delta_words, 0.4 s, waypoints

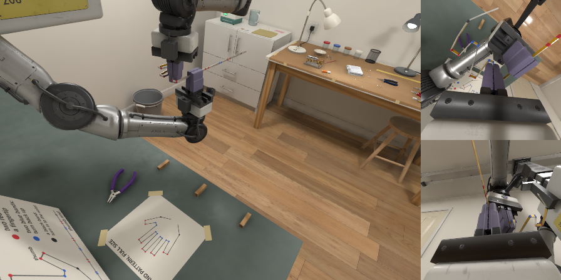R -15 266 568, 0 -100 0, -76 0 65, 1. L -62 262 547, 0 100 1, 97 0 -23, 0. Camera 632, 6 65 76, 100 -9 0

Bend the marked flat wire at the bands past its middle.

R left 2 up 1 away 5 ccw 4 close 1 L right 2 away 1 tipnear 1 cw 3 open 7
